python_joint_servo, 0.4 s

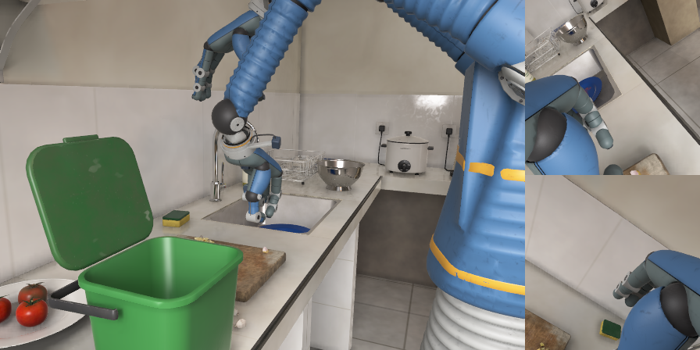R joints 132 6 63 84 98 64 -105, 728 72 451, 0 0 -100, 100 0 0, 154, tips 26 -17 196, 37 167 199, 7 168 200, -22 168 194. L joints 127 -10 -4 98 -112 51 39, 605 99 119, -1 0 -100, 2 100 0, 14, tips 29 -47 176, 31 -103 179, 11 -70 120, -19 -65 106. Torso joints 332. Camera 197 1092 446, 38 -91 -19, -92 -39 2
right.servo_j([2.306, 0.108, 1.097, 1.466, 1.714, 1.121, -1.838])
right.gripper.move(0.154)
right.move_thumb(0.026, -0.017, 0.196)
right.move_index(0.037, 0.167, 0.199)
right.move_middle(0.007, 0.168, 0.200)
right.move_ring(-0.022, 0.168, 0.194)
left.servo_j([2.217, -0.182, -0.064, 1.713, -1.946, 0.885, 0.684])
left.gripper.move(0.014)
left.move_thumb(0.029, -0.047, 0.176)
left.move_index(0.031, -0.103, 0.179)
left.move_middle(0.011, -0.070, 0.120)
left.move_ring(-0.019, -0.065, 0.106)
torso.move(0.332)

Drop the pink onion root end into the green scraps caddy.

right.servo_j([2.305, 0.108, 1.097, 1.465, 1.714, 1.121, -1.838])
left.servo_j([2.141, -0.168, -0.060, 1.695, -1.913, 0.845, 0.620])
left.gripper.move(0.010)
left.move_thumb(0.030, -0.049, 0.175)
left.move_index(0.031, -0.100, 0.177)
left.move_middle(0.011, -0.070, 0.118)
left.move_ring(-0.019, -0.065, 0.105)
